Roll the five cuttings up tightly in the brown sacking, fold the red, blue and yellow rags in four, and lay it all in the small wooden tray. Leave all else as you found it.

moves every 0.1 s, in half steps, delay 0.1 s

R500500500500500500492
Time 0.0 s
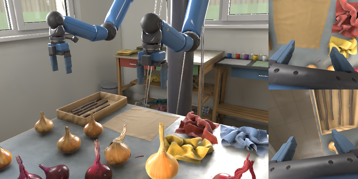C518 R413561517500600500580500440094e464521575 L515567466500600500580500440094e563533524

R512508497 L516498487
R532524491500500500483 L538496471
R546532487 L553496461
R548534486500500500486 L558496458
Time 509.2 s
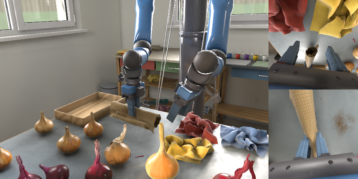C518 R496600474500600500564500577019e509544553 L534591444464591522437494423070e587551503

R500488504
R499488503
R500488504
R502490503
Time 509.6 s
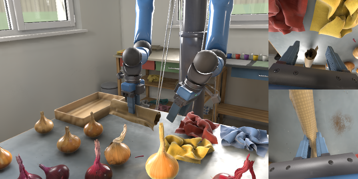C518 R496597475500600500564500577019e509544554 L534591444464591522437494423070e587551503

R501494502
hold
hold
hold
hold
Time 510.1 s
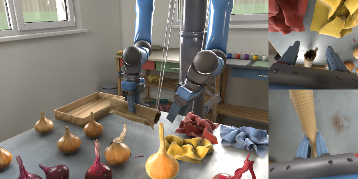C518 R497596476500600500564500577019e509544554 L534591444464591522437494423070e587551503

R498494504498506501506
R497490507498510501500
R497488509498512501500
R494488509498512501505
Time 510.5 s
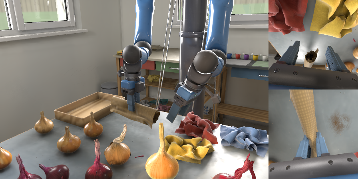C518 R496595476499600499568501573019e509545555 L534591444464591523437494423070e587551503

R494490509498512501500
R492490510498514501504
R492490510499514503500
R492492510499514503500
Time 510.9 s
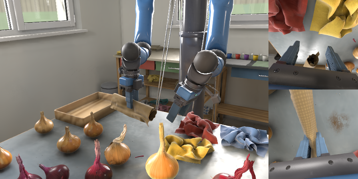C518 R494593478498600498575503566018e509546557 L534591444464591523437494423070e587551503

R490492511498518501500
R490494514500522500500
R490494514500524500500
R488494515500526500500
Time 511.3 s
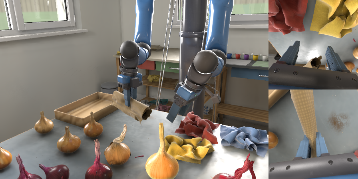C518 R492592481497600498584504554018e509547559 L534591444464591522437494423070e587551503

R485494514500526500500
R485494514500524500500
R485494514500524500500
R485494517500526500500
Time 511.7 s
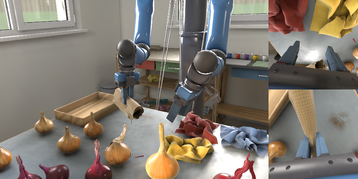C518 R489591484497600498593504537018e508549561 L534591444464591522437494423070e587551503

R485496517502526499500
R484496515502526499500
R483496514500524500500
R481498515500524500500
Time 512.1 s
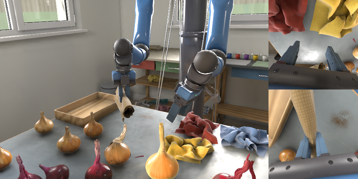C518 R485590488497600500598503517018e507549563 L534591444464591522437494423070e587551503

R481500515500526500500
R481498515501524497500
R481498515500524496500
R478500514500524496500
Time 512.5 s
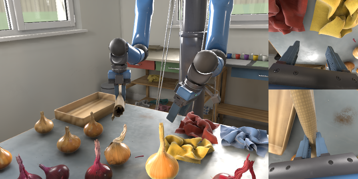C518 R481590491498600500600502498018e505550565 L534591444464591522437494423070e587551503

R478500514500524496500
R478498514500524496500
R478498514498522497500
R475498513498524497500
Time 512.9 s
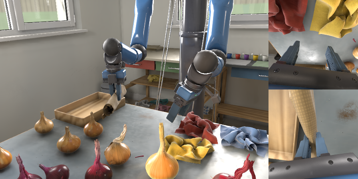C518 R476590494502600499598498480018e503550566 L534591444464591522437494423070e587551503

R475498513500524496500
R475498513500524496500
R478498514500524496500
R478498514500522496500
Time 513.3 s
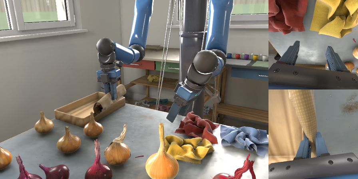C518 R471590497505600498592495462018e501551568 L534591444464591522437494423070e587551503

R478500514498516494500
R478500514495510492500
R477500512493506490500
R477500512495506492500
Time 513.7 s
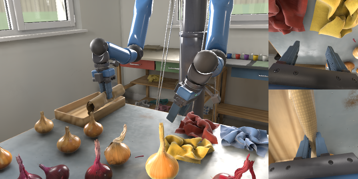C518 R466590500510599494587488452018e498551570 L534591444464591522437494423070e587551503

R480500513495508492500
R480500513495508492500
R477500512495506492500
R477502512495506492500
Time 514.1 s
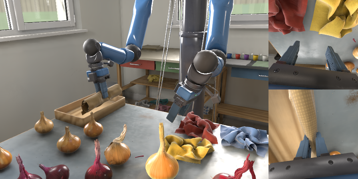C518 R461590502517598490583480448018e495551572 L534591444464591522437494423070e587551503

R479502511493506490500
R482500512495506492500
R488500508497504495500
hold
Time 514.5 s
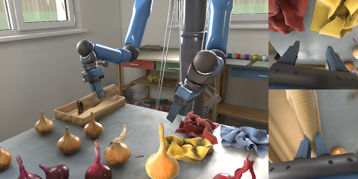C518 R456591505522596485579473446018e493551574 L534591444464591522437494423070e587551503

hold
hold
hold
hold
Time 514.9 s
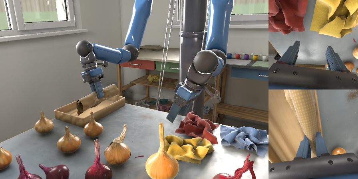C518 R456591505523596484579472446018e492551574 L534591444464591522437494423070e587551503

hold
hold
hold
hold
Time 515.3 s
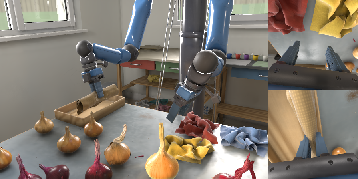C518 R456591505523596484579472446018e492551574 L534591444464591522437494423070e587551503

hold
hold
hold
R498504501498500497500
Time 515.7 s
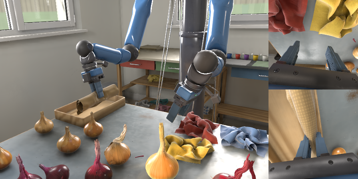C518 R456591505523596484579472446018e492551574 L534591444464591522437494423070e587551503

R496510500495500492500
R494512502493500490500
R494512502493500493500
R497512502493500493500
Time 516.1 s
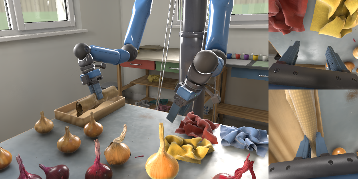C518 R455593505528594481578466447018e491551575 L534591444464591522437494423070e587551503

R496512505495500492500
R495510503496500493500
R494508502497500495500
R493510504498500497500
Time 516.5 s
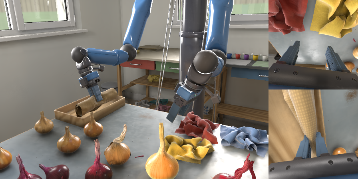C518 R454596505533592477576460448018e490551576 L534591444464591522437494423070e587551503

R494510506498500497500
R494508506498500497500
R492506505498500497500
R490506507
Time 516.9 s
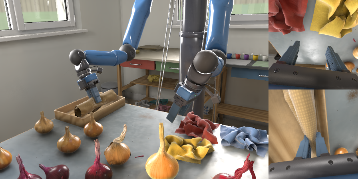C518 R453599507536590476575457449018e489551576 L534591444464591522437494423070e587551503

R490506507
R488506508
R487506509
R488504510
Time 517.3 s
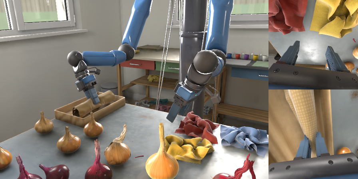C518 R450600508536590476574456449018e487550577 L534591444464591522437494423070e587551503

R488504510
R488504510
R487504509
R487504509501500502500
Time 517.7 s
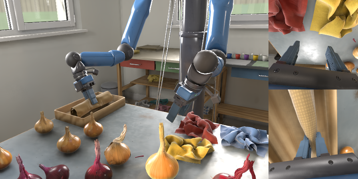C518 R447601510536590476574456449018e486550577 L534591444464591522437494423070e587551503

R489502509502500503500
R489502509503500505500
R488502508503500505500
R488502508503500505500
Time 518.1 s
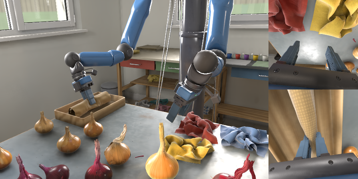C518 R445602512534591477575459449018e485550577 L534591444464591522437494423070e587551503

R490502507503500505500
R490502507503500505500
R488502508503500505500
R489502509502500503500
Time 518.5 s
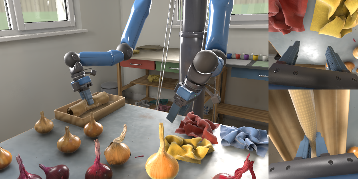C518 R442603514530593480577463448018e485550577 L534591444464591522437494423070e587551503

R491500508503500505500
R490500507504500507500
R490500507505500508500
R488500508507500510500
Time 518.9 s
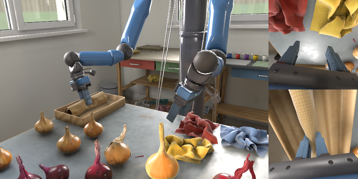C518 R440604515526595482579468447018e485550577 L534591444464591522437494423070e587551503

R489502509507500510500
R491502508507500507500
R491500508507500507500
R490500507507500510500
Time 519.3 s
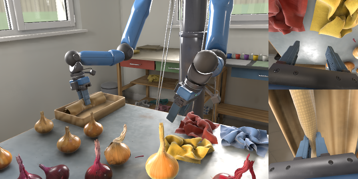C518 R437604517520597487581476446018e486550577 L534591444464591522437494423070e587551503

R492502505507500510500
R494500506505500508500
R494500506505502508500
R493502504507502507500
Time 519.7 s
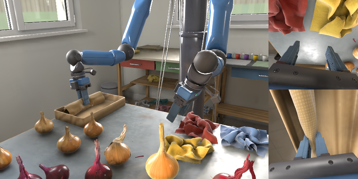C518 R435604518513599491582485445018e487550577 L534591444464591522437494423070e587551503

R493502504507500507500
R493502504505500508500
R495502503504500507500
R497502502504500507500
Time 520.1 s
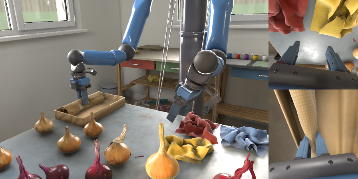C518 R434604519507600495582492444018e488550577 L535591444464591522437494423070e587551503

R497502502505500508500
hold
hold
hold
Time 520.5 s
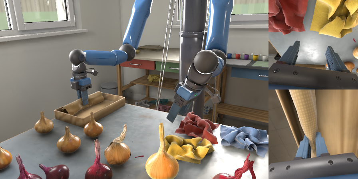C518 R434604519503600498583496444018e489551576 L535591444464591522437494423070e587551503

R498502504
R496502505503500501500
R493502504
R495502503501500502500
R495500503
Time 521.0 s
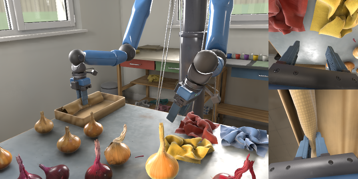C518 R433604520503600499583497444018e488551576 L535591444464591522437494423070e587551503

R495500503501500502500
R495500503
R495500503501500502500
R495500503502500503500
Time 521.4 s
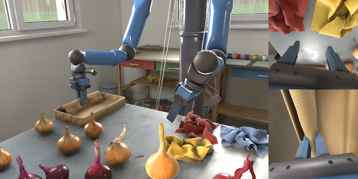C518 R432604520501600499583498444018e488551576 L534591444464591522437494423070e587551503

R495500503
hold
hold
hold
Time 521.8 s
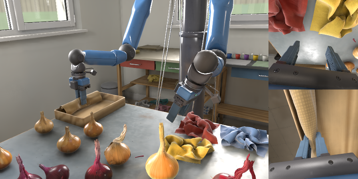C518 R431604521500600500583500444018e488551576 L534591444464591522437494423070e587551503

R500500500500500500508
hold
R500502500500500500510
hold
R503500501500500500494
hold
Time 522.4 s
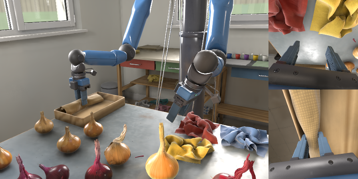C518 R431604521500600500583500444028e488551576 L534591444464591522437494423070e587551503

hold
hold
hold
hold
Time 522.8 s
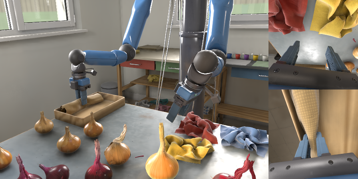C518 R431604521500600500583500444020e488551577 L534591444464591522437494423070e587551503

R500500500
hold
R502500499500500500503
hold
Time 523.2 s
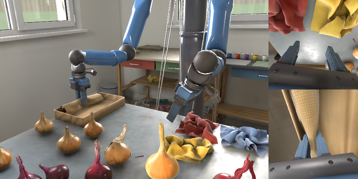C518 R431604521500600500583500444020e488551577 L534591444464591522437494423070e587551503

R502500499500500500505
hold
hold
R500500500
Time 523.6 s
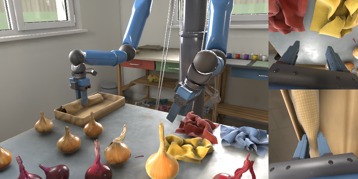C518 R432604520500600500583500444025e489551576 L534591444464591522437494423070e587551503

R500500500500500500497
hold
R500500500500500500509
hold
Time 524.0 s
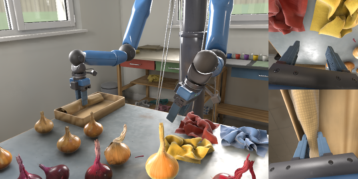C518 R432604520500600500583500444022e488551576 L534591444464591522437494423070e587551503

R500500500500500500504
hold
R502498499
hold
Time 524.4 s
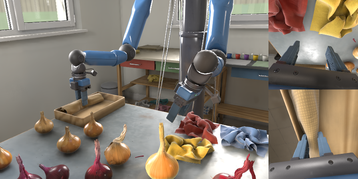C518 R432605520500600500583500444027e488551576 L534591444464591522437494423070e587551503

R503500501500500500504
R503500501
R502500499500500500503
R502500499
